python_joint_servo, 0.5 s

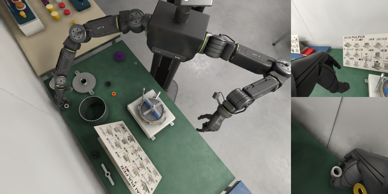R joints 62 67 -103 58 145 -15 -24, 527 -533 772, 10 29 -95, 94 -34 0, 21, tips 13 16 105, 13 63 105, 6 36 63, -8 34 55, -18 33 49. L joints 127 82 -115 128 85 -53 63, 459 238 1103, 3 -45 -89, -100 -6 0, 26, tips 13 -13 105, 13 -66 105, 5 -37 62, -8 -34 55, -18 -33 50. Torso joints 731. Base. Camera 706 -1 1844, -36 -5 -93, -32 95 7
right.servo_j([1.076, 1.173, -1.804, 1.006, 2.526, -0.266, -0.413])
right.gripper.move(0.021)
right.move_thumb(0.013, 0.016, 0.105)
right.move_index(0.013, 0.063, 0.105)
right.move_middle(0.006, 0.036, 0.063)
right.move_ring(-0.008, 0.034, 0.055)
right.move_little(-0.018, 0.033, 0.049)
left.servo_j([2.210, 1.433, -2.013, 2.240, 1.480, -0.932, 1.094])
left.gripper.move(0.026)
left.move_thumb(0.013, -0.013, 0.105)
left.move_index(0.013, -0.066, 0.105)
left.move_middle(0.005, -0.037, 0.062)
left.move_ring(-0.008, -0.034, 0.055)
left.move_little(-0.018, -0.033, 0.050)
torso.move(0.731)
base.move(0.000, 0.000, 0.000)

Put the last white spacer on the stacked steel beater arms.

right.servo_j([1.074, 1.171, -1.802, 1.003, 2.527, -0.267, -0.415])
right.gripper.move(0.000)
right.move_thumb(0.012, 0.023, 0.105)
right.move_index(0.012, 0.053, 0.106)
right.move_middle(0.006, 0.036, 0.062)
right.move_little(-0.017, 0.032, 0.050)
left.servo_j([2.210, 1.432, -2.013, 2.240, 1.480, -0.932, 1.094])
left.move_thumb(0.012, -0.013, 0.105)
left.move_middle(0.006, -0.037, 0.062)
left.move_ring(-0.009, -0.034, 0.055)
